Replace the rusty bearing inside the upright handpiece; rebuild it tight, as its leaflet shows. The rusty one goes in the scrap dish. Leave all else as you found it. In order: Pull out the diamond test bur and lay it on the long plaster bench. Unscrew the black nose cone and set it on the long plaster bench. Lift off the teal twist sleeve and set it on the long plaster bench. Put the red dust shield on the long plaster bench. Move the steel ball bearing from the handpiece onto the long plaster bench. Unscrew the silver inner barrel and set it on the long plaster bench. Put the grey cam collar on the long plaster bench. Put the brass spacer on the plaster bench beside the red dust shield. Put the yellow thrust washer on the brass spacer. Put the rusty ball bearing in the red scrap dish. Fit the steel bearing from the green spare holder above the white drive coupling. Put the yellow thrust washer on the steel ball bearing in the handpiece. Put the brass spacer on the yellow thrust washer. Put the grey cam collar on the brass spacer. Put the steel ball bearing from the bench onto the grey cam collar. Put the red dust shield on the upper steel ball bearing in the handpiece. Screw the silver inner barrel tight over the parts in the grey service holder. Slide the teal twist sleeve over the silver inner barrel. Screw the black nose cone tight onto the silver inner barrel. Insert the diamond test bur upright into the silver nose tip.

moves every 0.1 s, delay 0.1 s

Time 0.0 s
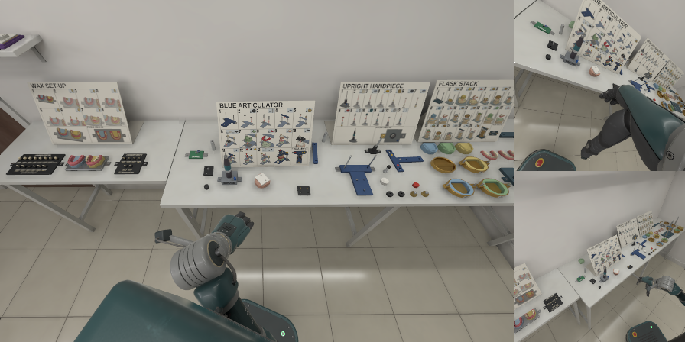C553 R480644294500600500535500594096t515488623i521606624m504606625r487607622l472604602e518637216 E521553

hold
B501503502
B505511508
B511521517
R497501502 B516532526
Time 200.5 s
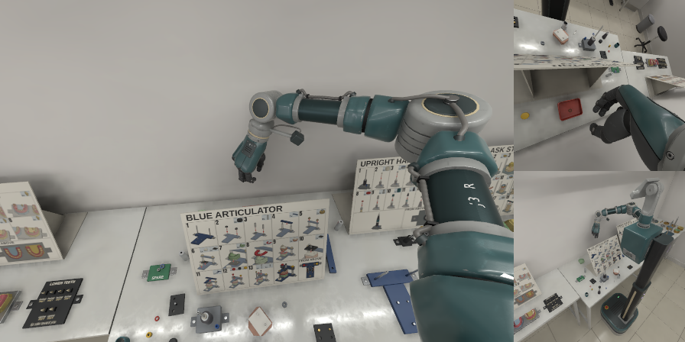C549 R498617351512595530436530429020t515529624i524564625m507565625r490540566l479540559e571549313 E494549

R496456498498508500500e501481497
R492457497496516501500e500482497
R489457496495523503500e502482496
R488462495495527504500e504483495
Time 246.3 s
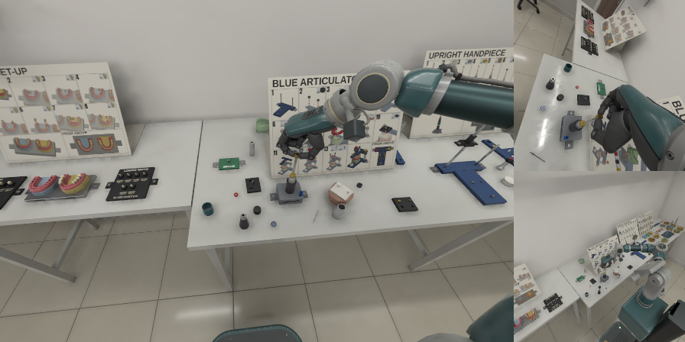C549 R523590337500600500407500537001t518534606i519557608m507544568r490541561l478540555e609535278 E494549

hold
hold
hold
R499500499
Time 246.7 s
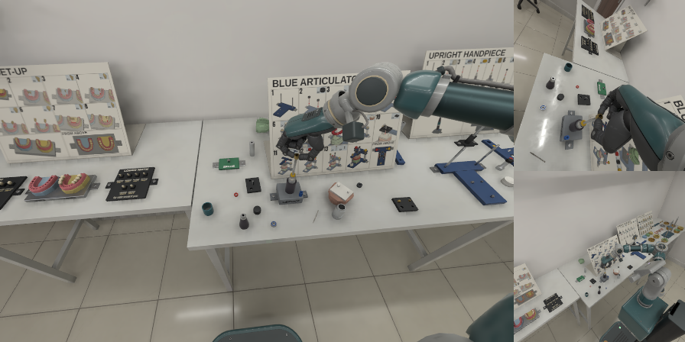C549 R523591337500600500407500537001t518534606i519557608m507544568r490541561l478540555e609536279 E494549

R499501499t500501499
R499503499
R499504499t500501500
R499507499m500499501
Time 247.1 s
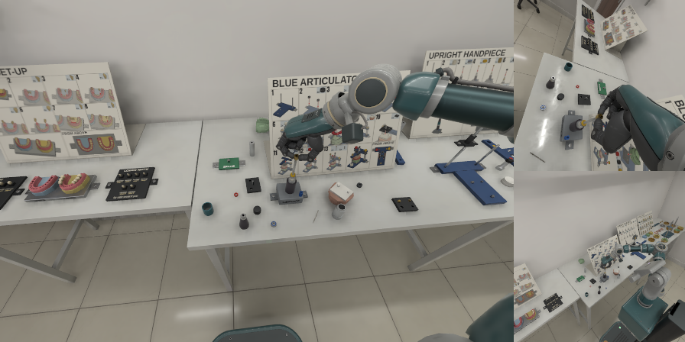C549 R523592337500600500407500537001t518534606i519557608m507544568r490541561l478540555e609536279 E494549

R499509498
R499513498r500500501l501499501
R499517499
R499519499
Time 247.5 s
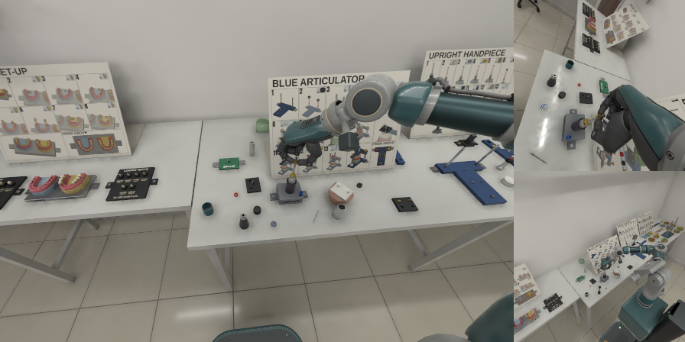C549 R523597337500600500407500537001t517534607i519557608m507543569r490541562l479540556e609537279 E494549

R499519499e499504503
R499515499e499501502
R499511499
R499507499
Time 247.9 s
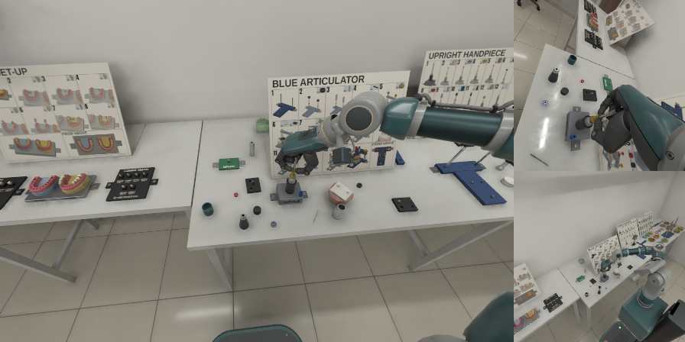C549 R523605337500600500407500537001t517533607i519556608m507543569r490541562l479540556e609539280 E494549

R499505499t500501499i500499499
R499503499t500501500i500499500
Rt500499500i500501500
Rt500498500i500501500
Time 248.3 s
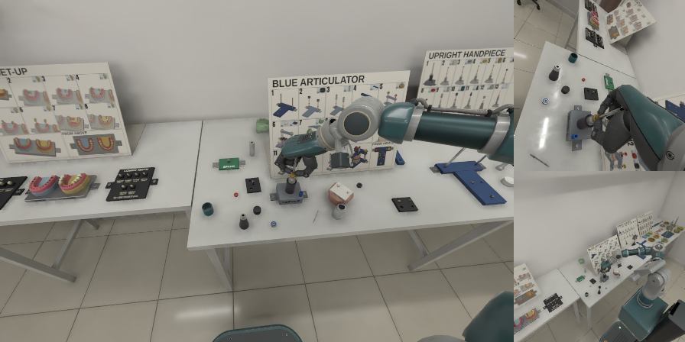C549 R523607337500600500407500537001t517533607i518557608m507543569r490541562l479540556e609540281 E494549

Rt500498500i500502500
Rt500497500i500503500
Rt500495500i499507500m500500501r500500501
Rt500497500m500500503r500500502l500500502
Rm500500504
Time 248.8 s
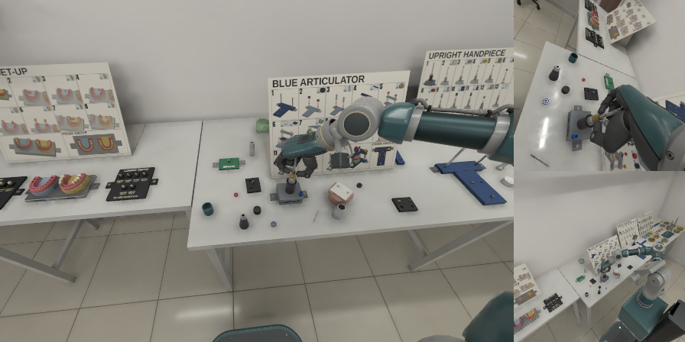C549 R523607337500600500407500537007t517530607i518561608m507543570r490541562l479540556e609540281 E494549

R499498499t500501500r500500502
R499493499r500500502l500500501
R499485499m499500501l500500501
R499477499
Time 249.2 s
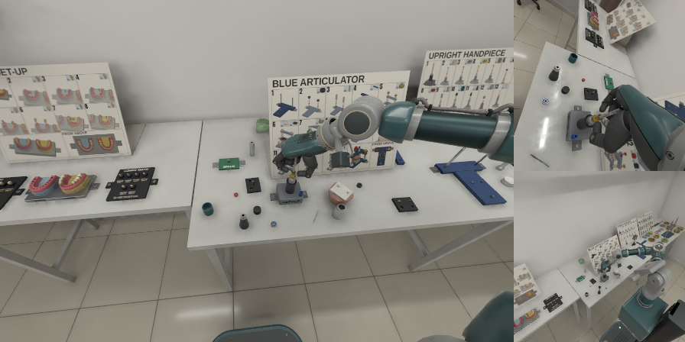C549 R523606337500600500407500537010t517528607i518565608m507543573r491540565l479539558e609540281 E494549

R500471498
R500465499
R499461499e499488496
R498464499e498487497
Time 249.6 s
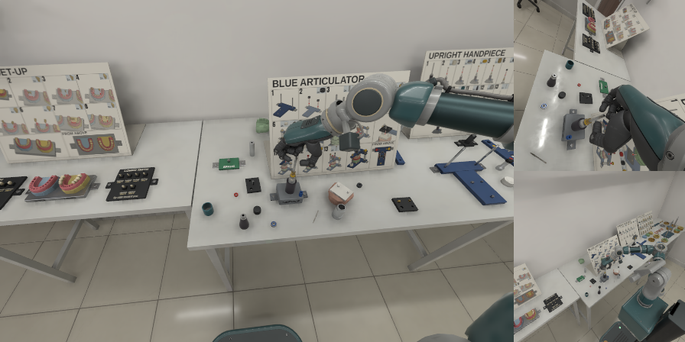C549 R523594337500600501407500537010t517529607i518565608m506543574r490541566l479539559e609537279 E494549

R500471499t500498500i500502500
R504480500499501500500
R510489501500502500500
R518499501500503500500
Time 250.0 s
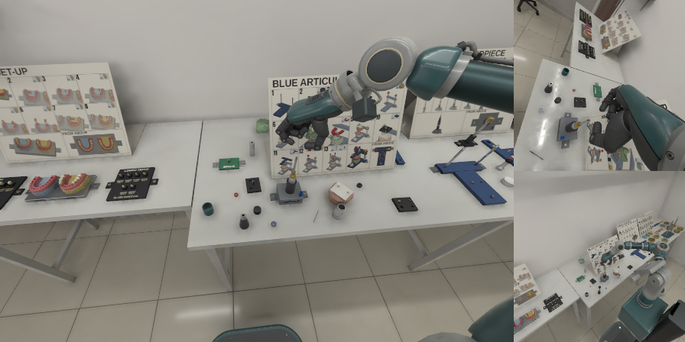C549 R524581337500600500408500538012t517527607i518567608m506543574r490541566l479539559e610533276 E494549

R527508502500504500500
R535517504500505499500
R541523505500506499500
R545527505500507500500e514519476
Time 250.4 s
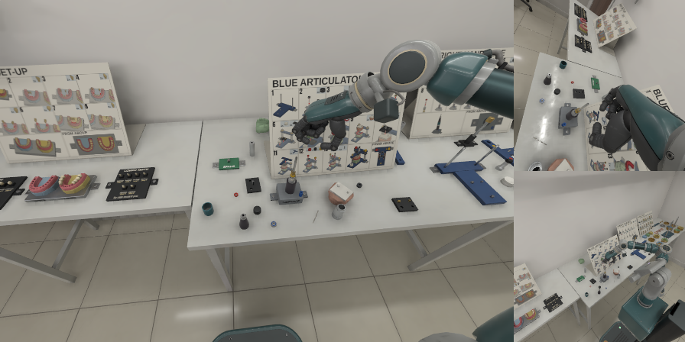C549 R535584338500600500410500543013t517527607i518567608m506543574r490541566l479539559e614538271 E494549

R546529505500507500500
R546529506500507499500
R546531506500507499500
R544531506500507500500
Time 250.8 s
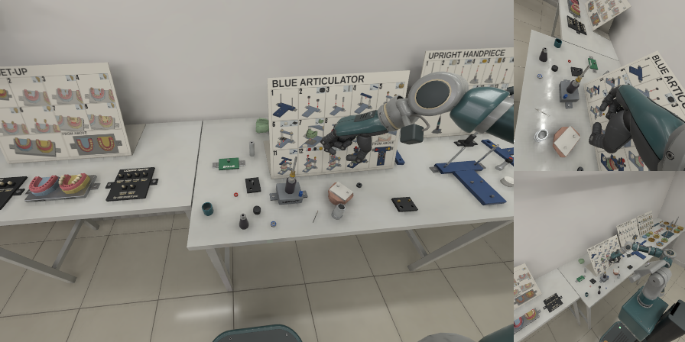C549 R557598342500600500415500553013t517527607i518567608m506543574r490541566l479539559e620549260 E494549

R542532505500506500500
R537533504500505499500
R530533503501505499500
R521530502501504499500
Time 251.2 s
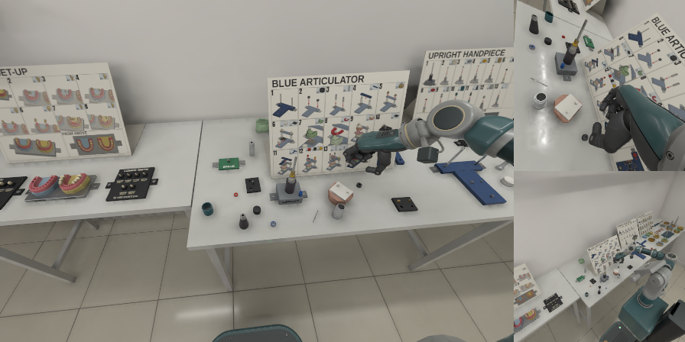C549 R573611344500600499420500560013t517527607i518567608m506543574r490541566l479539559e621553256 E494549

R513525501
R505519500
R501514500
R499510499
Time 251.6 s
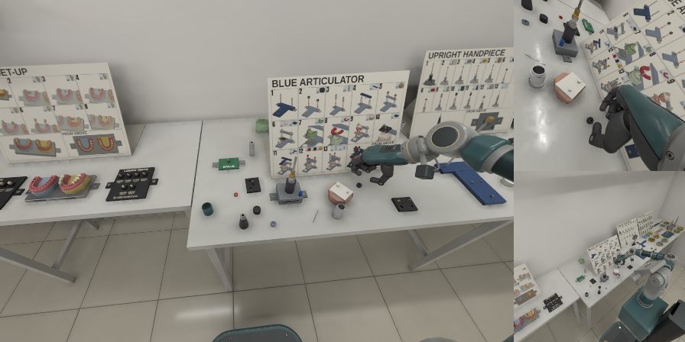C549 R580622345500600500422500562013t517527607i518567608m506543574r490541566l479539559e621554256 E494549

R499507499
hold
R499500499
hold
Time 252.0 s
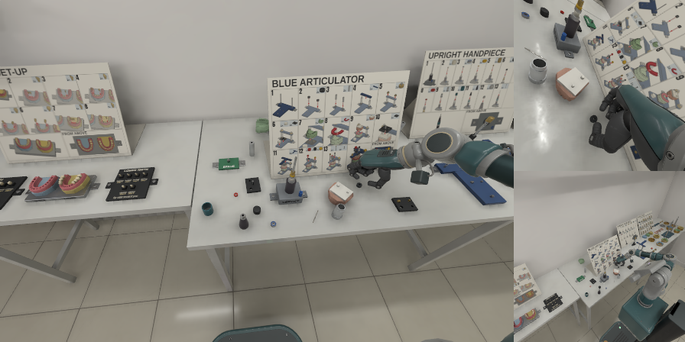C549 R580626345501600500422501562013t517527607i518567608m506543574r490541566l479539559e621554256 E494549

hold
R499502500
R498505501
R498506501
R498506501
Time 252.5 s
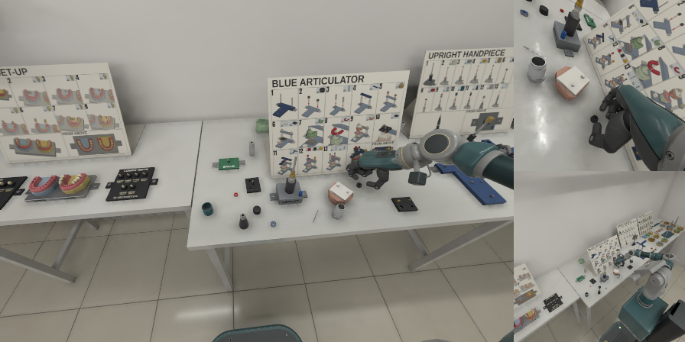C549 R580627345501600500422501562013t517527607i518567608m506543574r490541566l479539559e621554257 E494549

R499506500
R499505499
R499505499
R499506499
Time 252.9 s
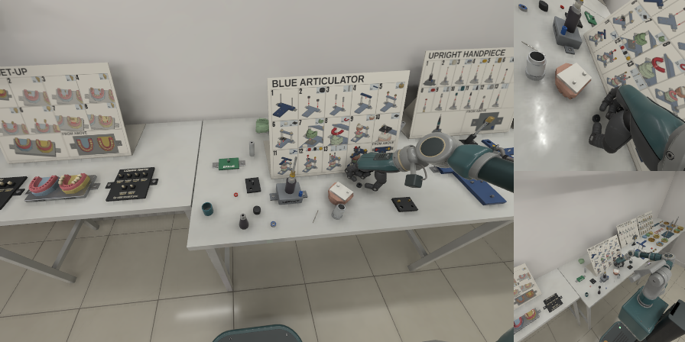C549 R580630346501600500422501562013t517527607i518567608m506543574r490541566l479539559e621554259 E494549

R499506499
R499504499
R499502499
R499501499
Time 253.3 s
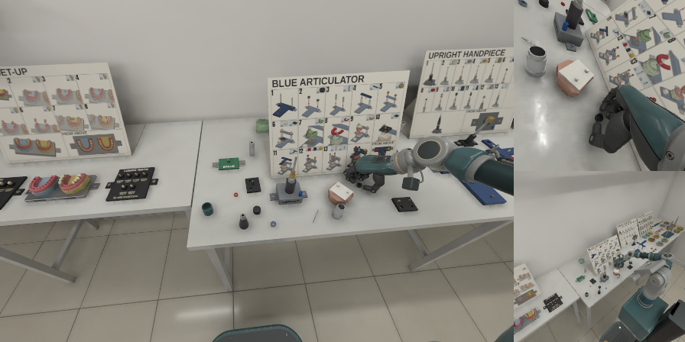C549 R580632346501600500422501562013t517527607i518567608m506543574r490541566l479539559e620555259 E494549

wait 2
Rt500503500i500497500
Rt500505499i500495500
hold
Rt500503500i500495500
Rt500502500i500495500
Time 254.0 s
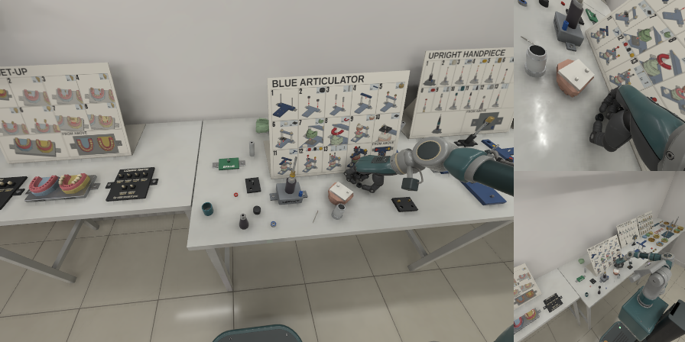C549 R580633346501600500422500562007t517531606i518563608m506543574r490541566l479539559e620555260 E494549

hold
Ri500499500
Rt500500499i500499499m500501499r500500499
Rm500500498r500500497l500500498
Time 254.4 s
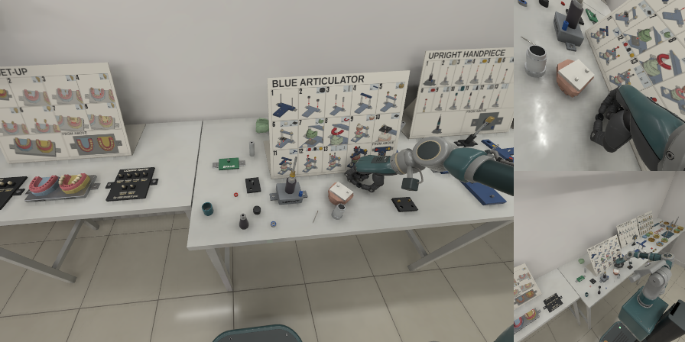C549 R580633346501600500422500562004t517532607i518560608m506543574r490541566l479539559e620555260 E494549

Rt501502499i501497499m500500497
Rm500500497r500500497l500500497
Rm500500497r499501498
Rl501501498
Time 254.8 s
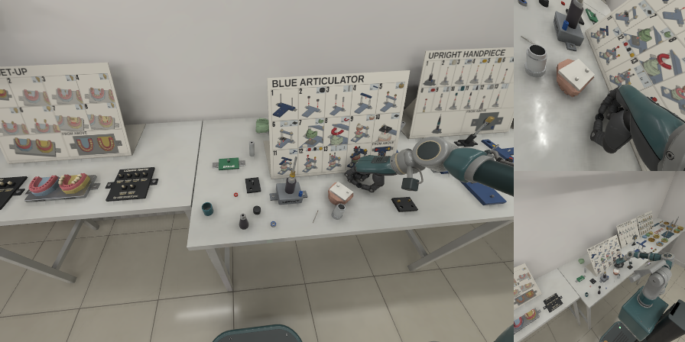C549 R580633346501600500422501562003t518532606i519559607m506543571r491541563l478540557e620555260 E494549

Rr500501499
R499498498r500500499
R499497498m500501499
R499494499
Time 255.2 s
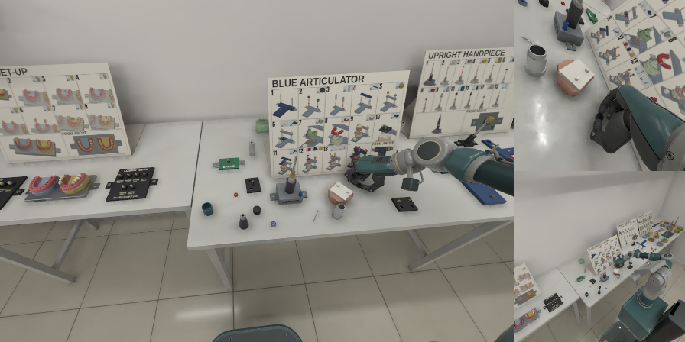C549 R580633346501600500422501562003t518533606i519559608m506543569r490542561l479540555e620555259 E494549

R499492500
R499489499
R498487499
R494483498
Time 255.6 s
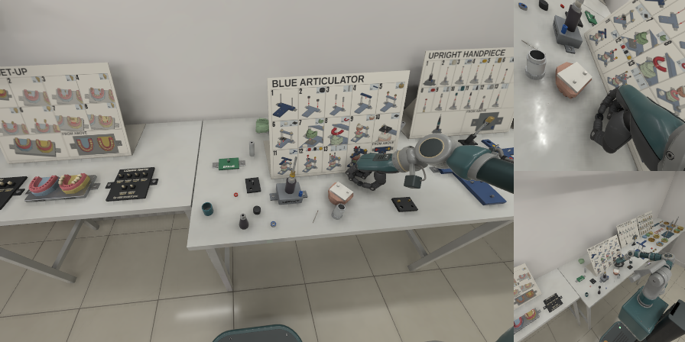C549 R580630346501600500422500562003t518533606i519559608m506544568r490541561l479540555e621555258 E494549

R488478497500499500500
R479471496500497500500
R471467494500495500500
R464465493500495500500
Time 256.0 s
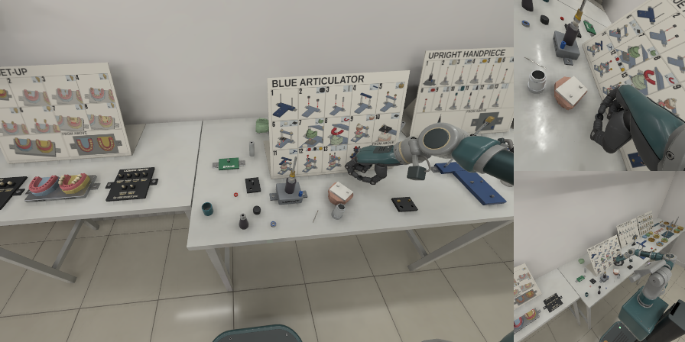C549 R575621345500600500421500561003t518533606i519559608m506544568r490541561l479540555e621554257 E494549

R461465493499495500500
R459466493499494500500
R457468492500493500500
R456469491500493500500
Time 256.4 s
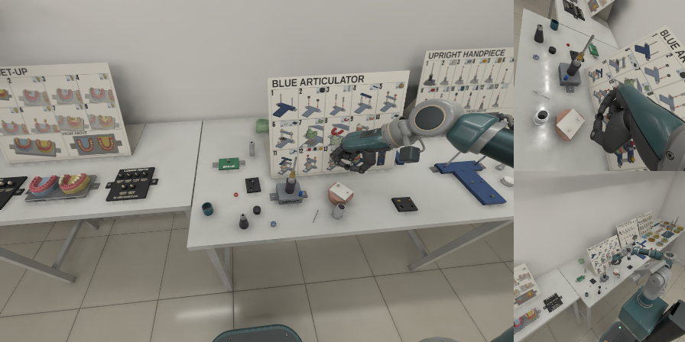C549 R559606342501600500416501554003t518533606i519559608m506544568r490541561l479540555e620551261 E494549

R456470492500494501500
R455471492500494501500e489483521
R455474492500493500500e487482523
R459477492500494500500e487484521
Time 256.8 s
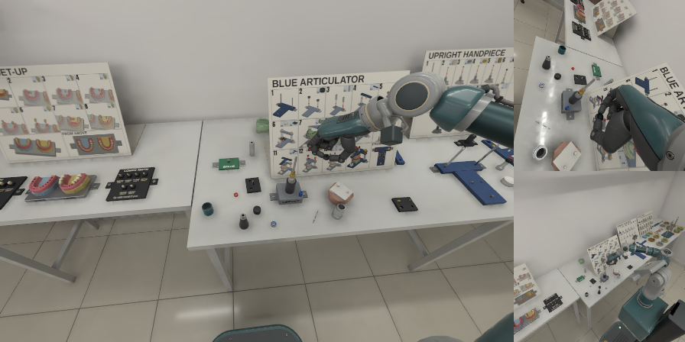C549 R540593339500600500411500546003t518533606i519559608m506544568r490541561l479540555e616545269 E494549

R465483493500495500500e488487518
R473490494500496501500e489489514
R480497496500497501500e492493510
R489504497e497500505
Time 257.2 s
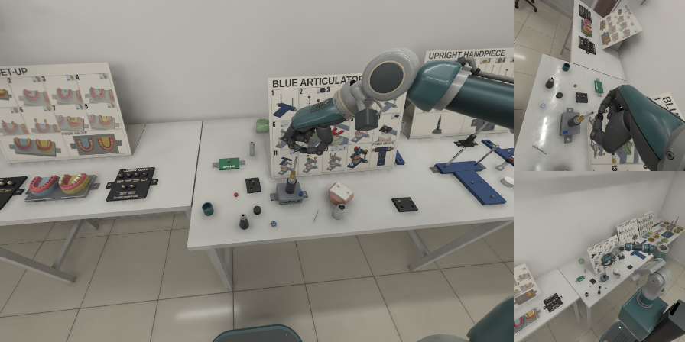C549 R525586337500600500408500539003t518533606i519559608m506544568r490541561l479540555e611538277 E494549

R495508498
R499509499
R500507499
hold
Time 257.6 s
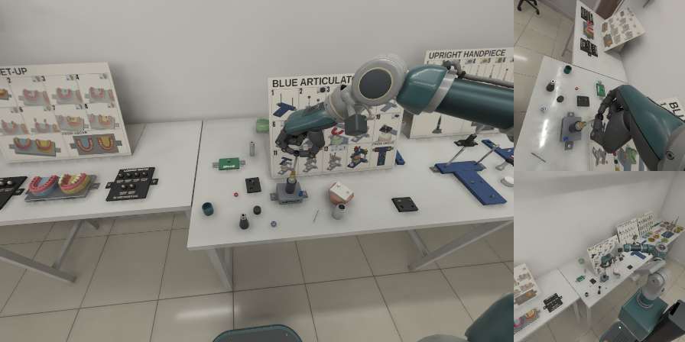C549 R523588336500600500407500538003t518533606i519559608m506544568r490541561l479540555e610538279 E494549

hold
hold
R499500500
R499501501
R499502500
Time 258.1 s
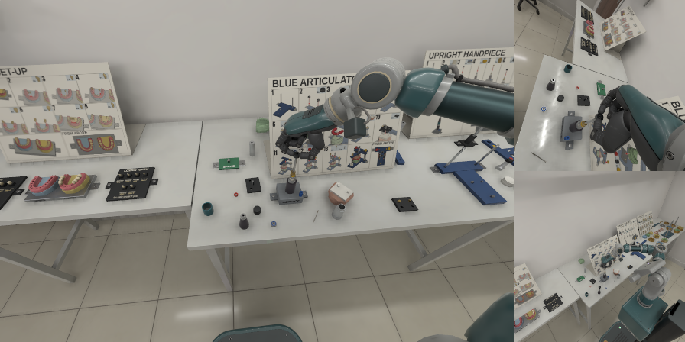C549 R523589336500600500407500538003t518533606i519559608m506544568r490541561l479540555e610539279 E494549

R499503499
R500503499
R500502499
R499501499
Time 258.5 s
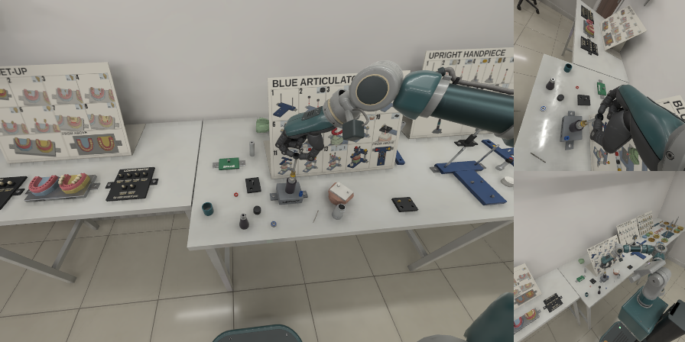C549 R523591337500600500407500538003t518533606i519559608m506544568r490541561l479540555e610539279 E494549

hold
hold
hold
R499501499t499500500i500497499
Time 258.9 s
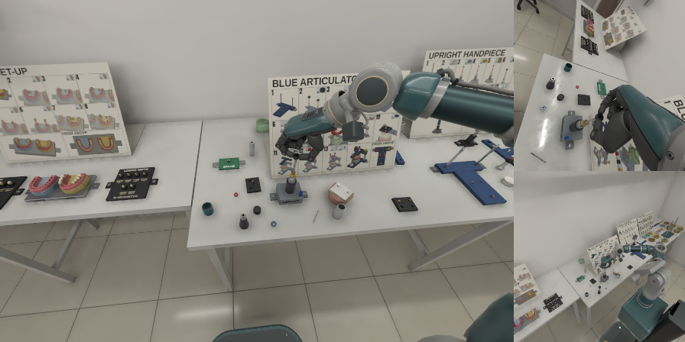C549 R523591337500600500407500538003t518533606i519559608m506544568r490541561l479540555e610540279 E494549

R499502498
R499503498m500500501
R499504499i500498499r500500501
R499507499l500499501
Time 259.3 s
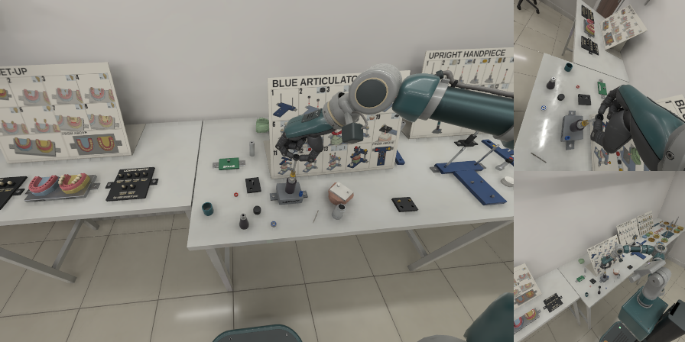C549 R523592336500600500407500537004t517532607i518559608m506544568r490541561l479540555e610540279 E494549

R499510499
R499515499m500500501
R499519499
R499518499
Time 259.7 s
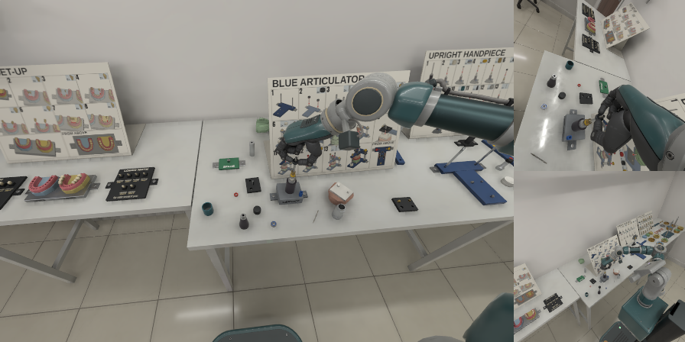C549 R523596336500600500407500538004t517532607i518559608m506544569r490541562l479540556e610541280 E494549

R499513499
R499508499
R499506499
Ri500499500
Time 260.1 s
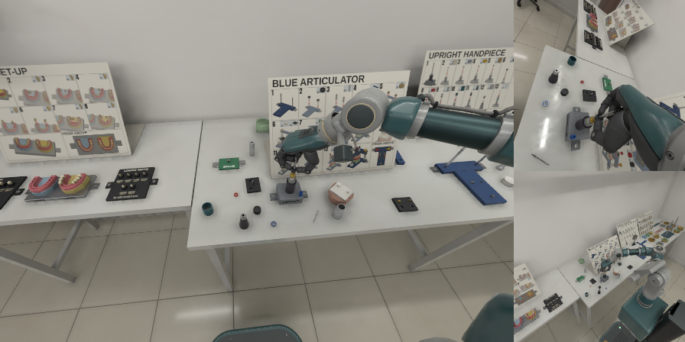C549 R523603336500600500407500538004t517532607i518559608m506544569r490541562l479539556e610543280 E494549

R499502499t500499500i500501500
Rt500498500i500502500
Rt500497500i500502500
Rt500497500i500503500
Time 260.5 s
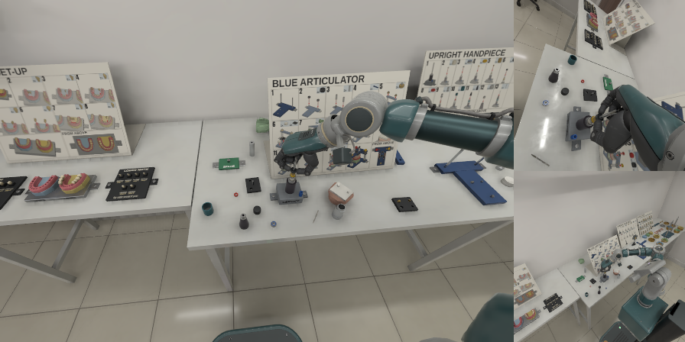C549 R523604336500600500407500538005t517531607i518560608m506544570r490541562l479539556e610544280 E494549

Rt500496500i499506500r500500501
Rt500498500m500500502r500500502l500500502
R499499499m500500503
R499495499m500500504r500500502
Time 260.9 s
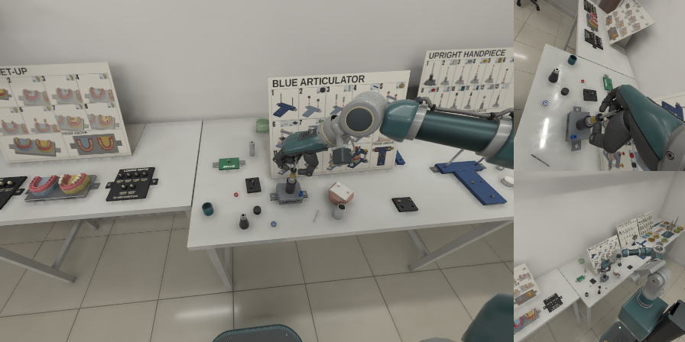C549 R523604336500600500407500538012t517527607i518566608m506544570r490541563l479539556e610544280 E494549

R499490499r500500502l500500502
R499483499e500493498
R499477499m500500501r500499501e500491497
R499471499r500499501e500491497
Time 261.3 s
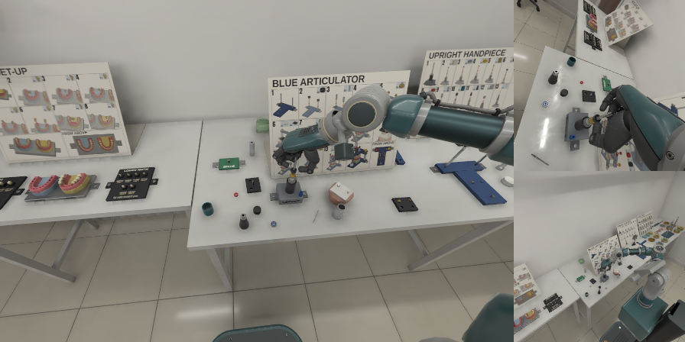C549 R523600336500600500407500538013t517527607i517567608m506544574r490541565l478539559e610542280 E494549

R499467499l501500500e500491497
R499468499
R499473498t500499500i500501500
R498480497
